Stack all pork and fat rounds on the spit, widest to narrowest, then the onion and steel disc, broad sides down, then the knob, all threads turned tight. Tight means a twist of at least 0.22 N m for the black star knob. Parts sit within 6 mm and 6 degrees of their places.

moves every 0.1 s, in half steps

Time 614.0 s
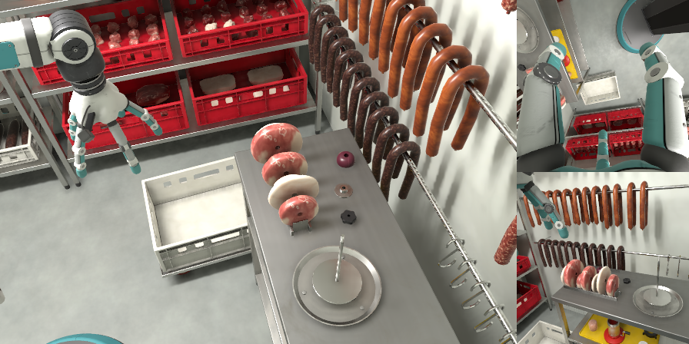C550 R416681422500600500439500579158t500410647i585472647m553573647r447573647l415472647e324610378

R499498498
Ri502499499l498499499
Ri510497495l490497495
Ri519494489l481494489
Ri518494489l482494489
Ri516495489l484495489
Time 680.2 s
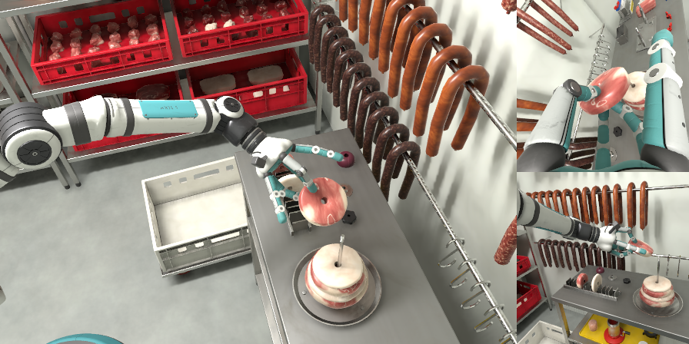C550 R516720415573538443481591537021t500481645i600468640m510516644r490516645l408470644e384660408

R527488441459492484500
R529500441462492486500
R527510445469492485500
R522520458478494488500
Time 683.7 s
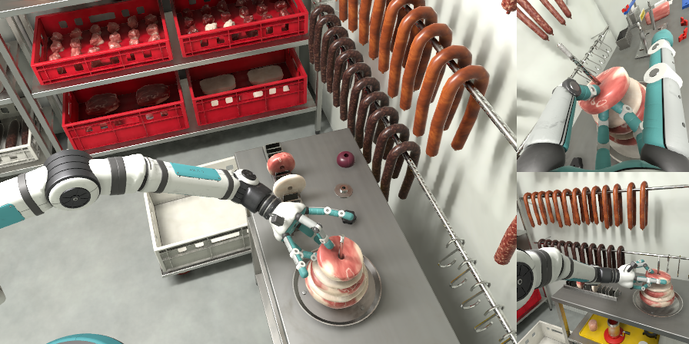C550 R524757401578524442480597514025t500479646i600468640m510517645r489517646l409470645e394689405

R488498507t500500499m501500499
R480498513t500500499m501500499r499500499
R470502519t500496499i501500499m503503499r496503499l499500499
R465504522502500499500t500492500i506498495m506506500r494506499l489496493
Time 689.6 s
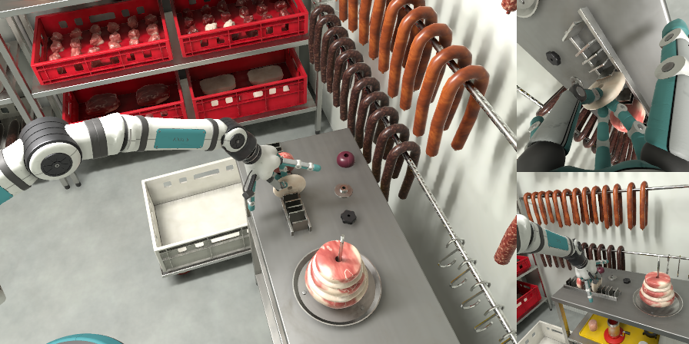C550 R500770464549587511477500597009t500487646i608465634m506510646r493510646l393465634e387674413

R499458496t500526482i494502505l506502505
R501440488492498498500i494502505l506502505
R503430474481496495500i494502504l506502504
R508422457468494489500i494502504l503501502
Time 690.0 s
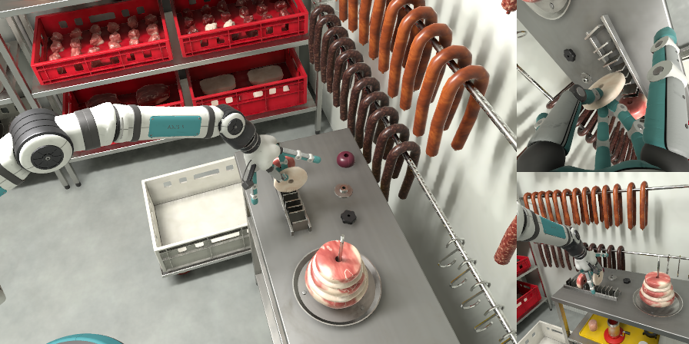C550 R502755459552585501475514596009t500487646i599468640m506510646r493510646l401468640e384666412

R512420441458492486500i497501502m489479485
R517422432452492485500i496501502r511482486l503501502
R518424426449492482500
R521428423449492482500
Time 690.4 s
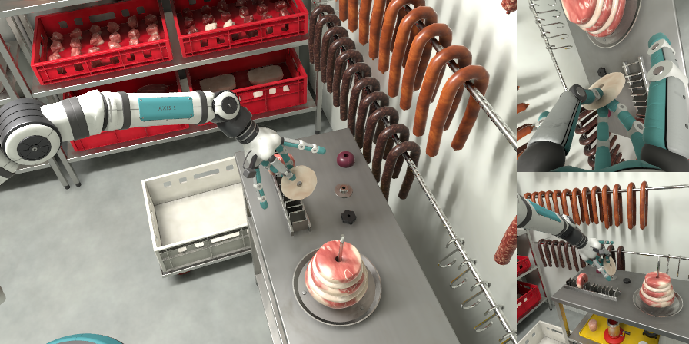C550 R506740445562576479473545585009t500487646i596469642m506510646r493510646l403468642e382661411

R523432423449494482500i496501502l502501501
R524440421449494482500i496502502m489478485
R526444422449494482500
R527452418448496484500i496501502m490478485l502501501
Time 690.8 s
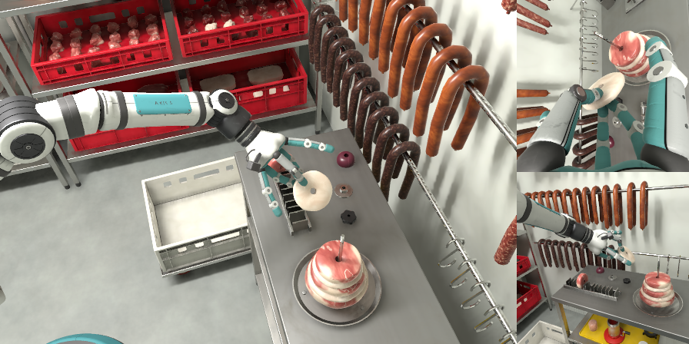C550 R512727428571555457477576560008t500487646i592470644m506510647r493510646l404469642e381657409

R529460419448496484500
R533470418449496482500i497501501l503501501
R535482418451496482500
R534498422454496485500l503501501
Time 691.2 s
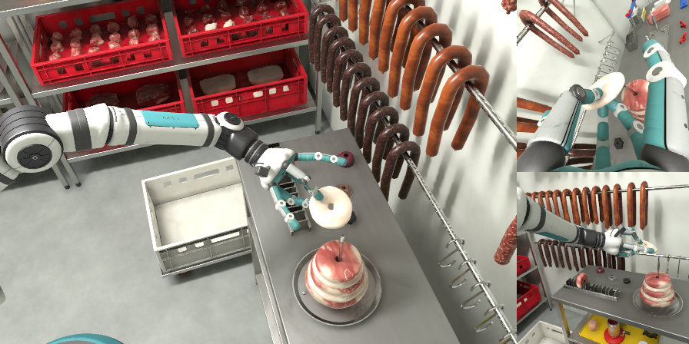C550 R519721410578528444485595528008t500487646i589471645m506510647r493510646l408470644e385661406

R533512432460498487500l504501502
R525522453470498490500
R516526473477498492500
R506514487487500494500
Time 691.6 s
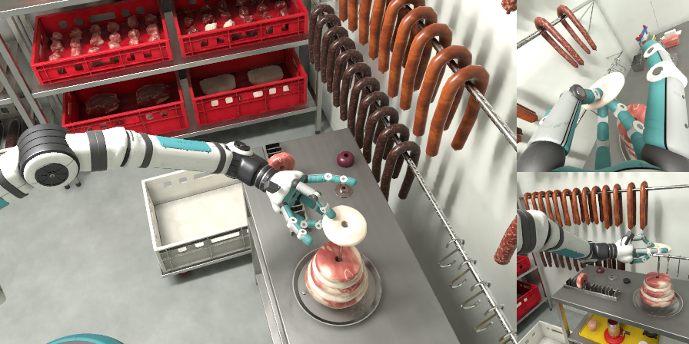C550 R525726401580511441491599507008t500487646i588471645m506510647r493510646l411471645e390670404

hold
Rm491477484r510481486
R496496499
hold
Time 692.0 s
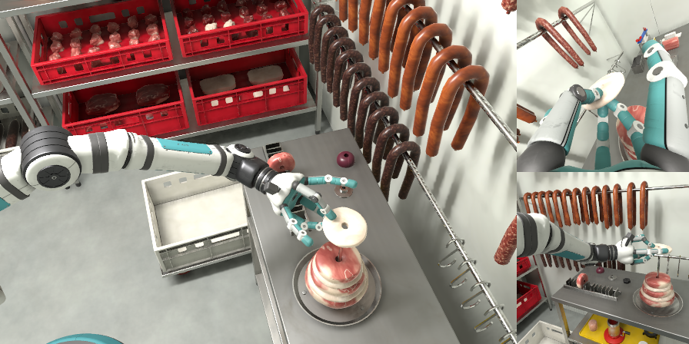C550 R525726401580510441492599507008t500487646i588471645m506509647r493510646l411471645e390672404

hold
R497508497
R497518497
R497522497
R499518498
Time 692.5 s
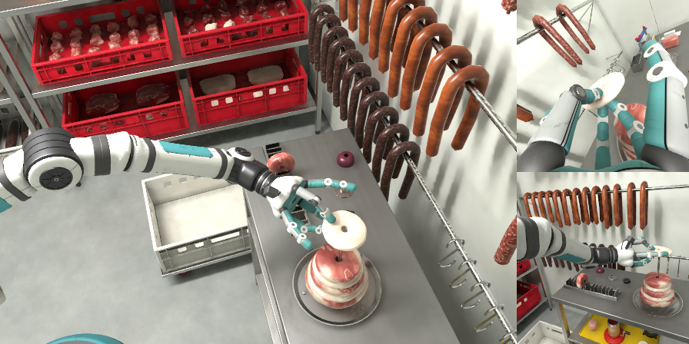C550 R524729401580510441492599507008t500487646i588471645m506509647r493510646l411471645e391674404

R496520499
R496522499
R498534499501500502500
R498548499505500505500t500526481m492477484r509481486
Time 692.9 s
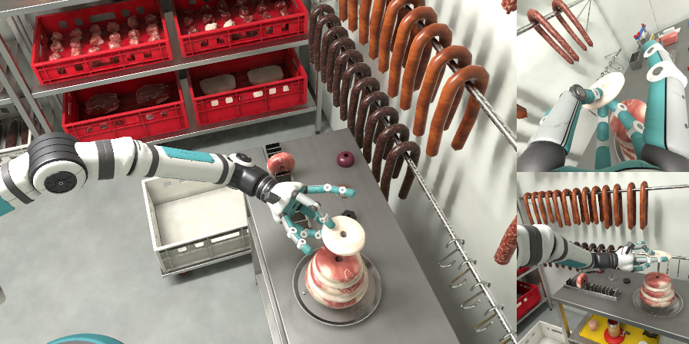C550 R524735401580511441491599507008t500487646i588471645m506509647r493510646l411471645e392677405

R498564499509500511500
R499570498512498516500
R499560498509498513500
R496544499504500507500
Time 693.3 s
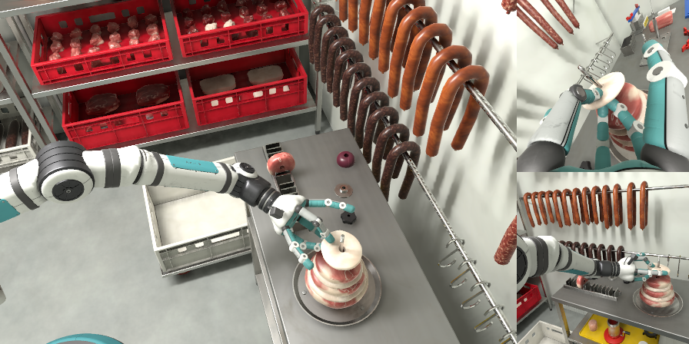C550 R524750401579522442482597514008t500487646i588471645m506509646r493510646l411471645e393683404

R498522499
R498504499
hold
hold
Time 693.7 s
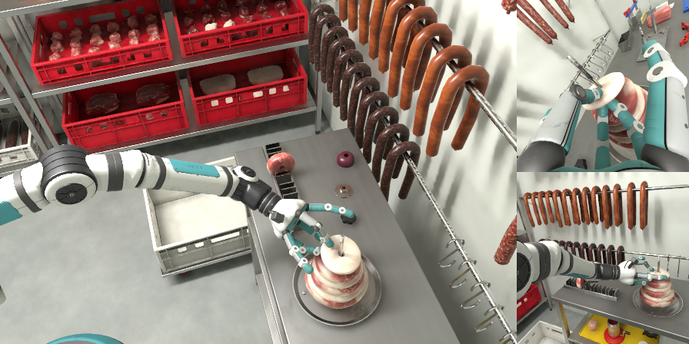C550 R524753401578524442481597514008t500487646i588471645m506509646r493510646l411471645e394686405

Rm493477485r508481487
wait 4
R498496499
hold
hold
hold
R496494501t500514491m496489493r504490494
R494490500t500500501m500499500r500499500
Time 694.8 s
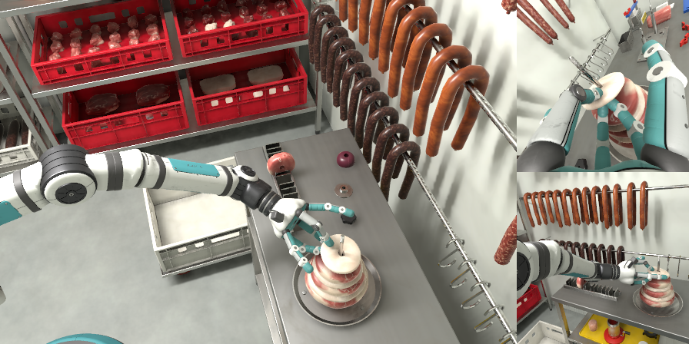C550 R524752401578524442481597514009t500486647i588471645m506509647r493510646l411471645e394685405

R493486502t500499500m500501500r500501500
R493488502m501501500r499501500
R488494507t500501498
R480502511t500500499i502499499m501500499r499500499l498499499
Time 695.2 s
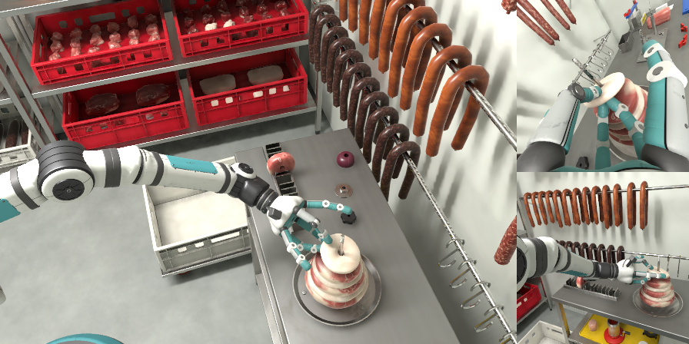C550 R523751402578524442481597514014t500484647i589471645m507512647r492512646l411471645e393683405

R477512515t500496499i503499499m503503499r497503499l497499499
R477520515502500501500t500492499i513496493m507508499r494508499l487496493
R472522517t500489499i516495491m508510499r492510500l483495489
R466516526506502502500t500489500i515495490m509511500r492511501l484495489
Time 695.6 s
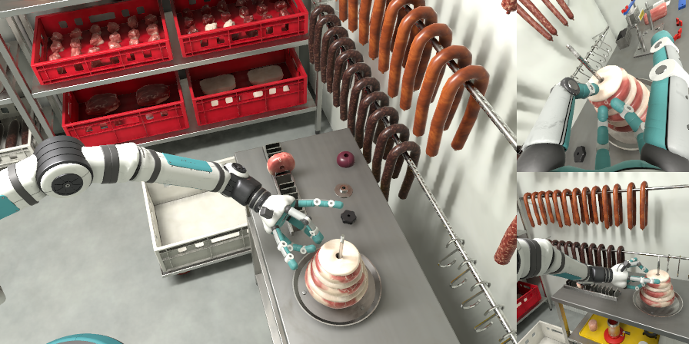C550 R517755406578525443480597515032t500475646i602467638m513519646r486519645l399467638e392682407

R460506547520502503500i512496491r495507501l489497492
R457494567533504507500t500497501i508497493m503504501l492497493
R454488585543506510500i506498495
R451490594549508511500l497499497
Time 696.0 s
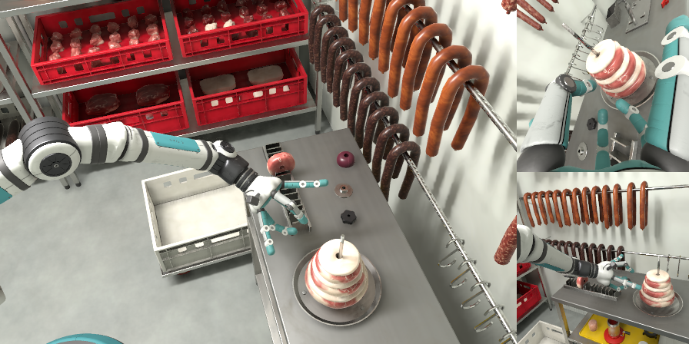C550 R508755422574543449477589540044t500470647i612464630m518524647r482524646l391464633e387674412

R453492597551508512500i502499498l498499498
R455492597551508510500
R456494598551508510500l496499496
R458496598551506512500i502500498
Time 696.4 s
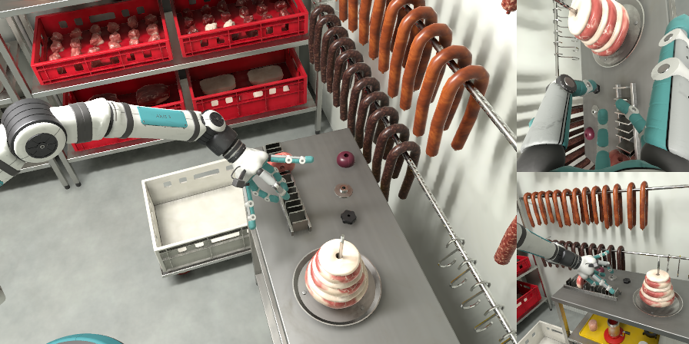C550 R497755447567567468474562574044t500470647i611464631m518524647r482524646l390464632e380664418

R460496599553506512500
R461500597553506512500l497499497
R465502598551506510500i503499497
R467508597551506510500
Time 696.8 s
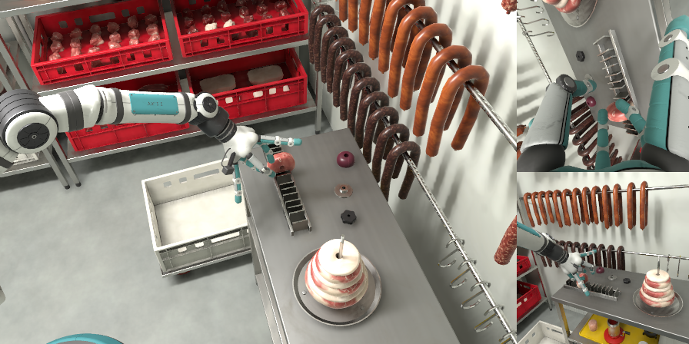C550 R490756467561578490475532591044t500470647i611464631m518524647r482524646l390464632e378662419

R475512591547506509500
R482516580543506510500i502499498l496499496
R492522558533504507500
R503522534524502504500
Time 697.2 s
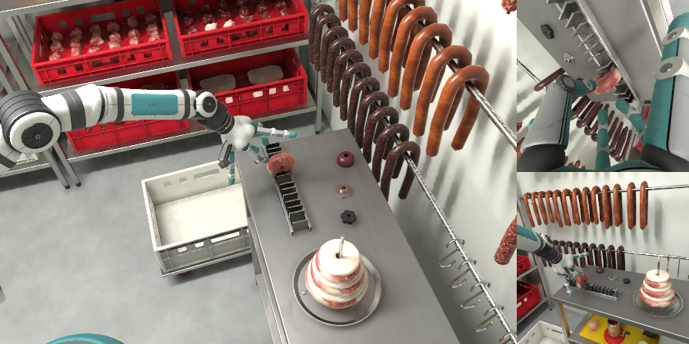C550 R487761484557582510478504597044t500470647i613463629m518524647r482524646l390464632e377664422

R505514512
R502502501504500501500
hold
Ri499500500
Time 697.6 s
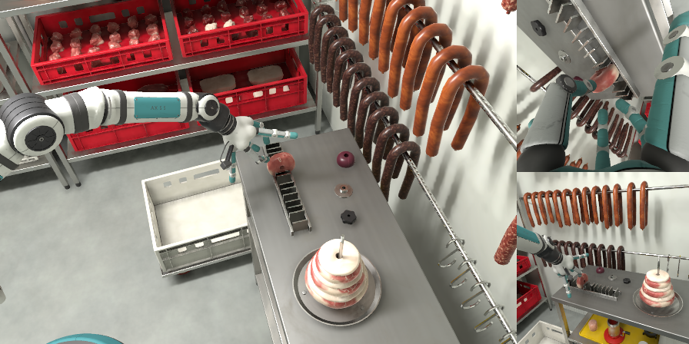C550 R488762485556582513478500598044t500470647i613463629m518524647r482524646l389464631e378666422

hold
R499500496
Ri503499497
Ri504499496
Ri504499496
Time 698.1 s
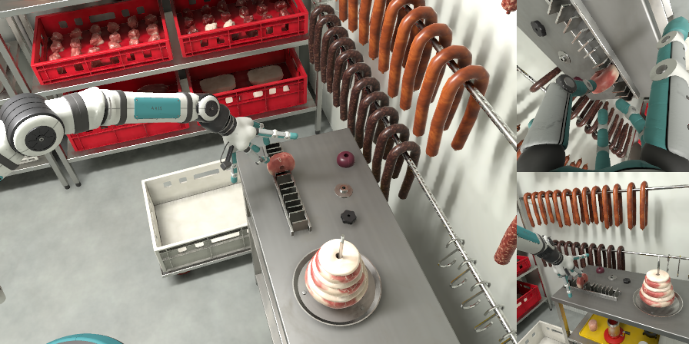C550 R488762485556582513478500598044t500470647i610464632m518524647r482524646l389464631e378666422

Ri504499496
hold
R499498496i504499496
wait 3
R512514501t500499500m500501500r499501500
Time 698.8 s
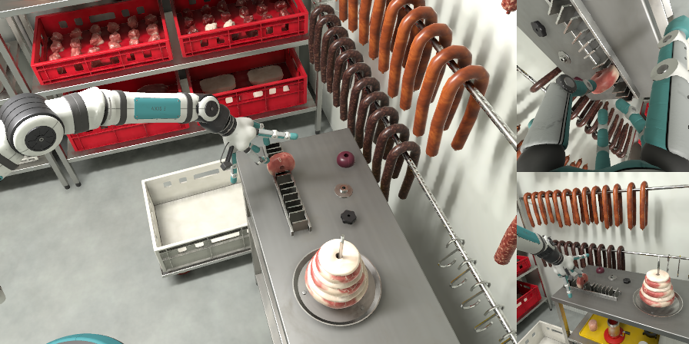C550 R488762485556582513478500598044t500470647i611464631m518524647r482524646l389464631e378666422

R522532502
R526540503
R524534504
R520530503
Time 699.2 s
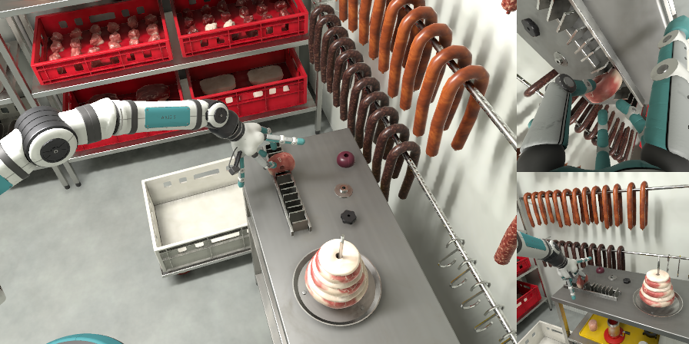C550 R493770486556582512478500598046t500469647i611464631m518525647r482525646l389464631e382677423

R516524500
R511514499
hold
hold
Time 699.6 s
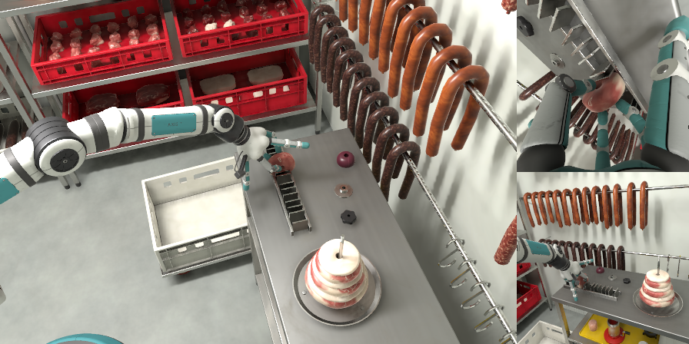C550 R496773486556582512478500598046t500469647i611464631m518525647r482525646l389464631e383684423

hold
Rt500504500i502499498m498497500r502498500l498499498
Rt500508500m496494500r504495500
Rt500511500m494491500r506492500
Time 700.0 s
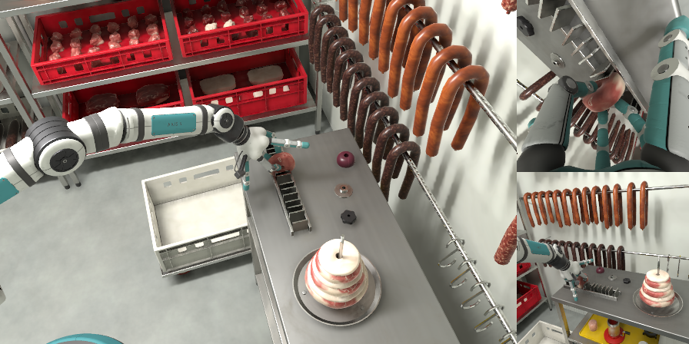C550 R496773486556582513478500598038t500474647i611464631m516522647r484523646l389464631e383684423

Rt500512500m493490500r507491500
Rt500506500m495493500r507491500
Rt500502499m499498499r500499500
Rt500511493i500500499m495491494r504493495l500500499
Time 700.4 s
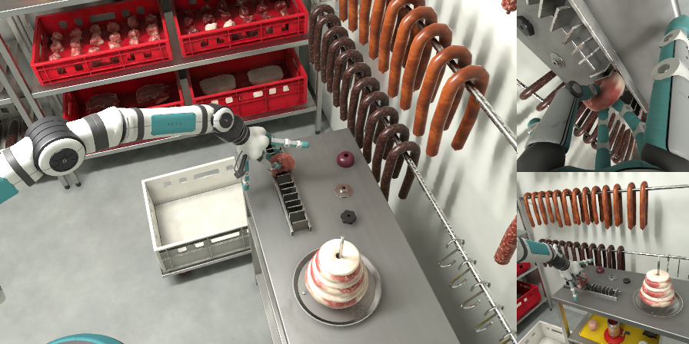C550 R495773486556582513478500597027t500479648i611464631m512518648r488518648l389464631e383684423

Rt500521487i498501502m490485489r508487490l502501502
R499486498t500526483i495502505m487481486r512482487l505502505
R499466498t500525483i494502505m488481486l506502505
R501444490495498496500t500525484i494502505m488481487r511482488l506502505
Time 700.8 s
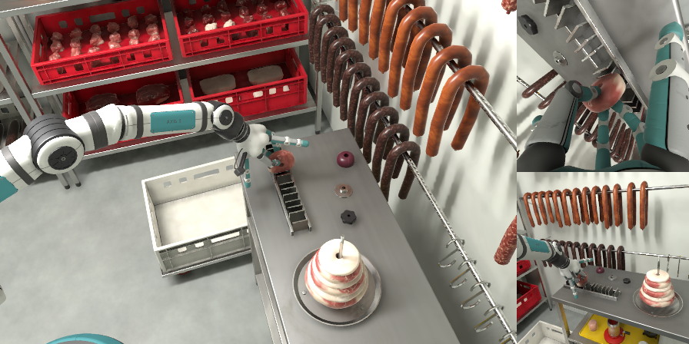C550 R496769486556582512478501597022t500482646i605466636m510517646r489517645l395466636e383682423

R504428476485496496500i495502504l505502504
R514418456471496494500i496501503m489480487l504501503
R523414432459496491500
R529416417454494487500
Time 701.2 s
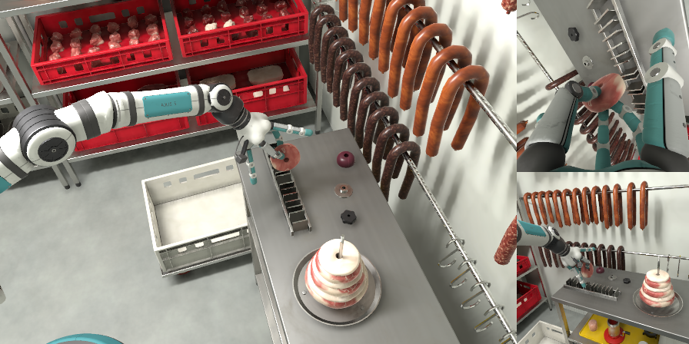C550 R500752475560580495475525593022t500482646i601467639m510517646r489516645l399467639e382674422

R532418407452494487500i499500501m491479487r510482488l501500501
R533426403450496486500
R534432399450496486500
R534438397450496486500
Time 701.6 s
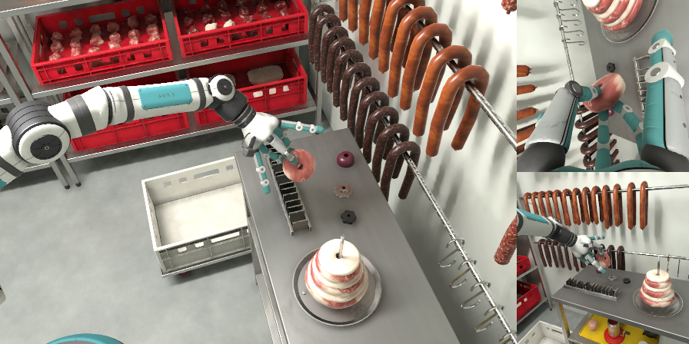C550 R507737454568567471475559577022t500482646i600467640m510516646r490516645l400468640e382668418

R535442394448496484500
R534450391448496486500r508482489
R536456392450498486500
R537464388450498484500
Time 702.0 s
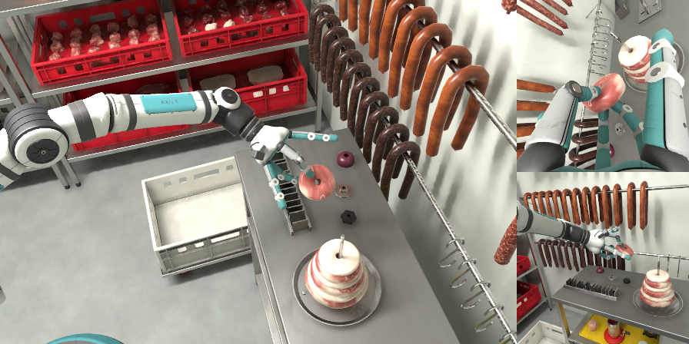C550 R516726430575545452481585549022t500482646i600467640m510516646r489516645l400468640e383666414

R536474385450496484500m492479488l501500500
R535482387452498487500
R534492393456498488500l501501501
R529502410463498490500r508481489l504502502
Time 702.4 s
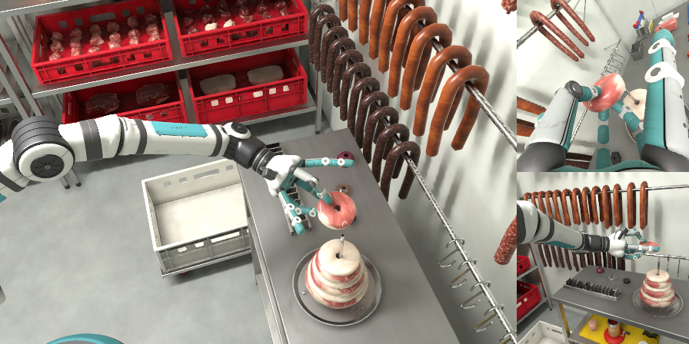C550 R524723407579520442488598517022t500482646i600467640m510516646r490516645l401468640e388668407

R520508433474500491500
R509512461483500493500m492479487r507481489l502500501
R502506484l503501501
R497498497l504501502
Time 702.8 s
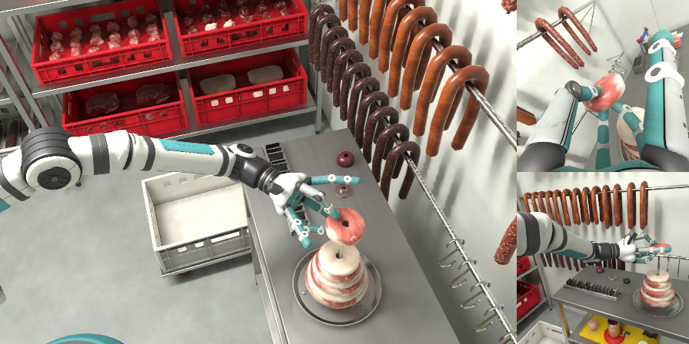C550 R526725400580511441492599507022t500482646i600467640m510516646r489516645l407470643e391672403

Rl503501502
Rl504501502
hold
Rt500525483m493478487l501500500
Rl501500500
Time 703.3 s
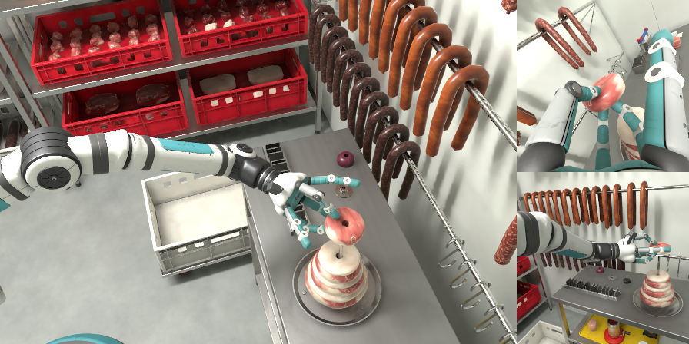C550 R526725400580511441492599507022t500482646i600467640m511516646r489516645l410471645e391672403

hold
R498496499498500499500
hold
hold
hold
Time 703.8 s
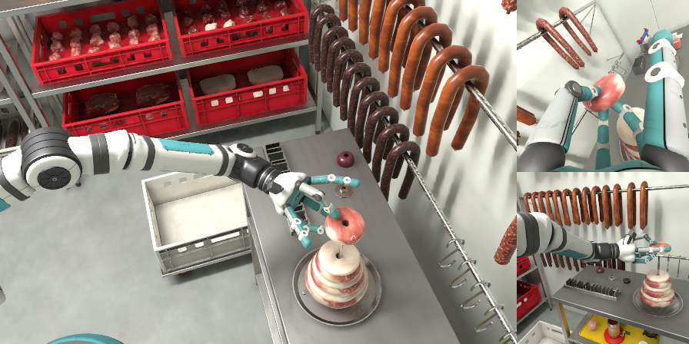C550 R526724400580510441492599506022t500482646i600467640m511516646r489516645l411471645e391672403

R499506498m494478487r506481489
R499516498
R499520498
R499518498
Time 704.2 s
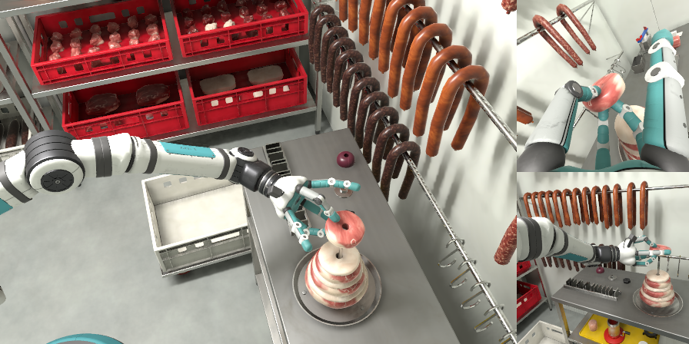C550 R526728400580510441492599506022t500482646i600467640m511516646r489516645l411471645e391674403

R498518499
R498518499
R496528499502500501500
R496540499505500505500r505481489
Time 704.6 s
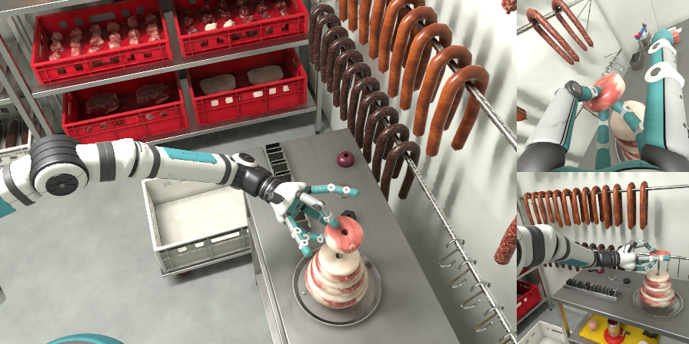C550 R526736400580513441490599508022t500482646i600467640m511516646r489516645l411471645e392679404

R498552499509500511500
R498558499512500516500
R497554497509498513500
R497538497506500508500
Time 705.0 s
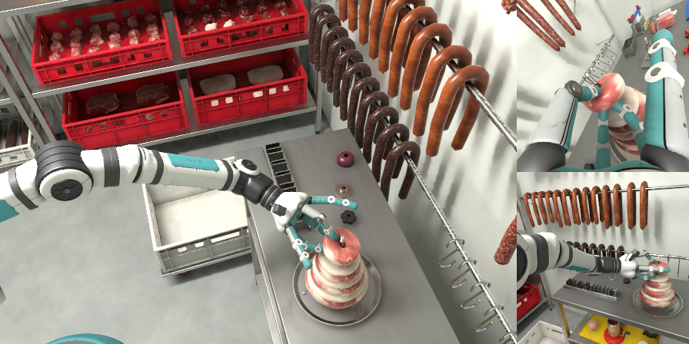C550 R526746400578523442482597514022t500482646i600467640m511516646r489516645l411471645e393682404

R499522498m495478488r504481490
R498506499
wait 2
R498498499t500514493m496489495r503491496
R496496501t500500501m500499500r501500500
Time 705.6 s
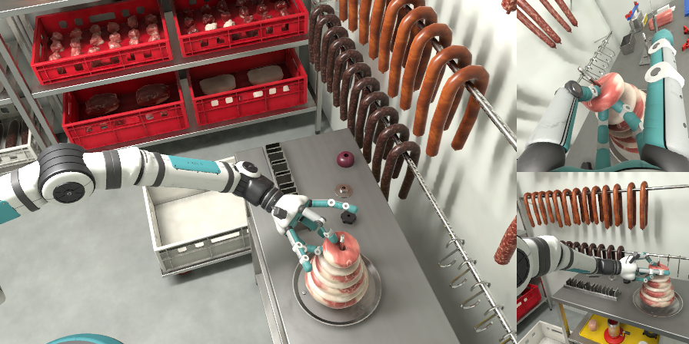C550 R526748400578524442481597515022t500482646i600467640m511516646r489516645l411471645e394684404

R494494500t500499500m501500500r499500500
R493492502m501500499r499500499
R485494508t500500499m501500499r499500499
R477500515t500500499
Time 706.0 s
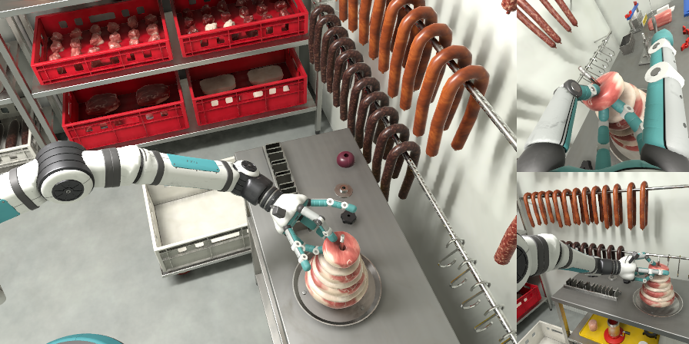C550 R524748401578524442481597515028t500479647i600467640m512519646r488519646l411471645e393681405

R472508519t500496499i501500499m503502499r497502499l498500499
R465516522t500491499i507498495m506506499r493507500l488496493
R454512523501500502500t500491500i510497492m506507500l484495491
R440506521503498505500m503505501r496504502l484495490
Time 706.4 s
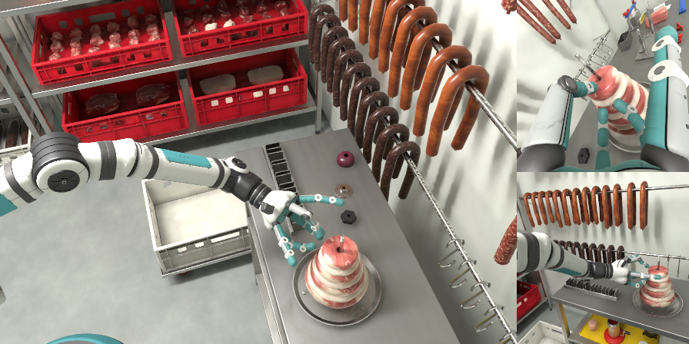C550 R518750406578525443480597515041t500472646i605466636m517522645r483523645l402468640e391678407

R423504514503498505500i507498494m501502501r499501501l488496491
R407506506502498507500i505498496
R394510502504500509500
R385512497504500509500t500501500
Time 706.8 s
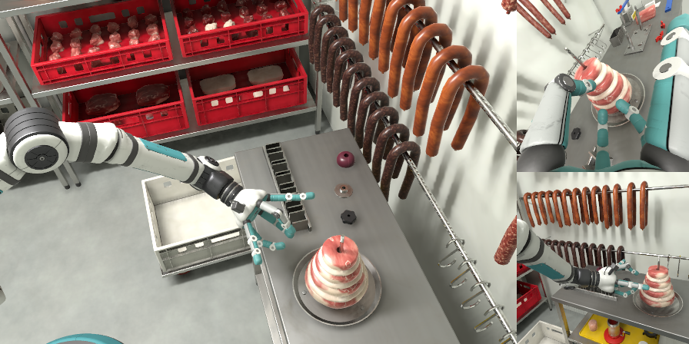C550 R498752408578530445475595517045t500469646i612464630m518525646r482524646l393465634e384662409

R385512497504500507500i501500499
R393510497504500507500l496499497
R417506500504500507500i502499498
R444504499503500505500i503499497
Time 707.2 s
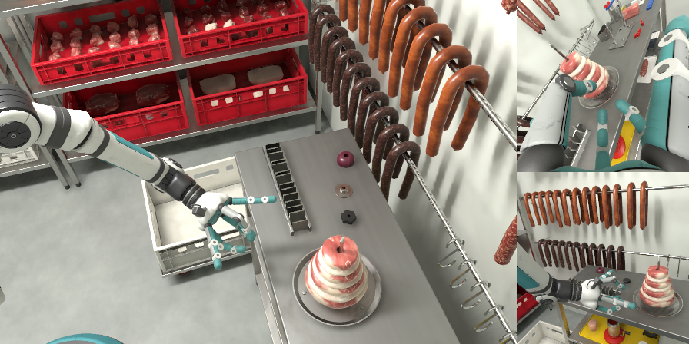C550 R476755408577535447470594519044t500470646i611464631m518525646r482524646l391465633e376650411

R471504498l496499496
Ri501500499l497499497
Ri501500499
hold
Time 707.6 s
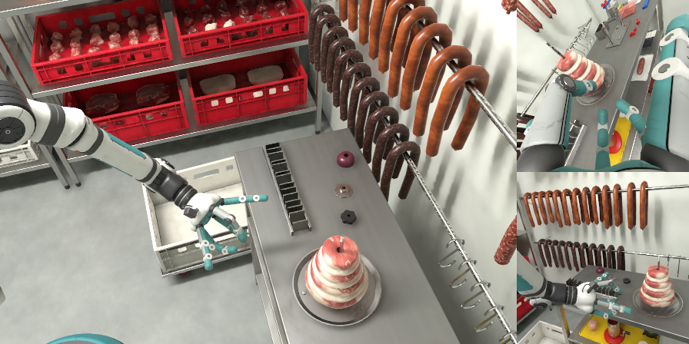C550 R473755408576536447469593520044t500470646i611464631m518525646r482524646l387464629e375649411

Ri502499498
hold
hold
R501498498i501500499
hold
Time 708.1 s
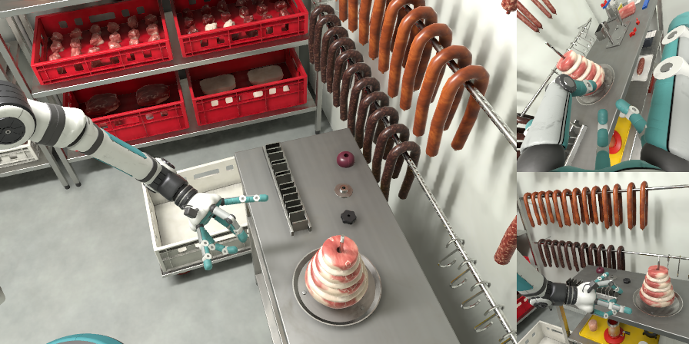C550 R473755408576536447469593520044t500470646i613463629m518525646r482524646l387463629e375649411

hold
hold
Ri502499498 B501500500
B505499500
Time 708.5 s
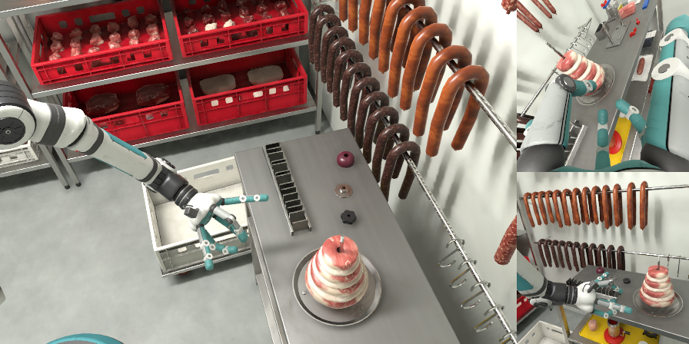C550 R473755408576536447469593520044t500470646i612464630m518525646r482524646l387463629e375649411

B512498500
Ri501500499 B518498500
B524497500
B529496500
